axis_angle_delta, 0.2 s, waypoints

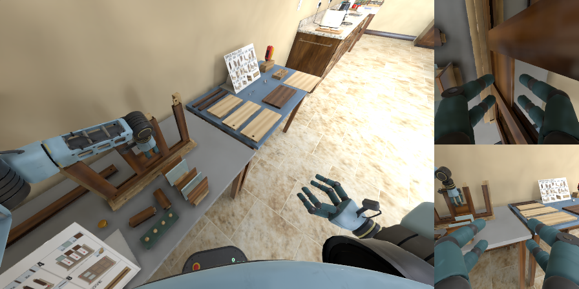R 272 -340 1020, 89 44 -9, 44 -90 -7, 60, tips 19 -38 131, 19 38 131, -19 38 131, -19 -38 131. L 579 239 946, 31 26 -91, 71 57 41, 35, tips 19 26 131, 19 -26 131, -19 -25 131, -19 25 131. Base. Camera 129 -13 1465, 63 -10 -77, -16 -99 0

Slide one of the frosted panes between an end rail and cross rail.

right position: 0.0 0.0 0.0; gripper: 6.0; thumb: 0.0 -0.1 0.1; index: 0.0 0.0 0.0; middle: 0.0 0.1 0.0; ring: 0.0 -0.1 0.0
left position: -3.3 -3.4 2.2; rotation: -0.67 0.72 0.20 2.6; thumb: 0.0 0.0 0.0; index: 0.0 0.0 0.0; middle: 0.0 -0.1 0.0; ring: 0.0 0.0 0.0
base: 0.0 0.0 0.0
